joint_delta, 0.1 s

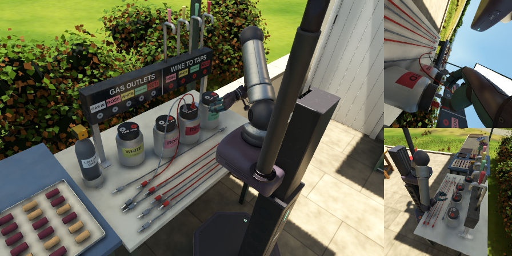R joints 39 59 -16 99 62 99 119, 425 -140 234, 77 53 -35, -55 84 5, 27, tips 15 26 124, 24 68 125, 7 68 125, -10 40 66, -21 39 59. Torso joints 770. Base. Camera -287 766 993, 53 -57 -62, -70 -71 5

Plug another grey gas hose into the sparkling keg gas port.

R469512463445427480532501t500500500i500499500m500500500r500500500l500500500 B500500500
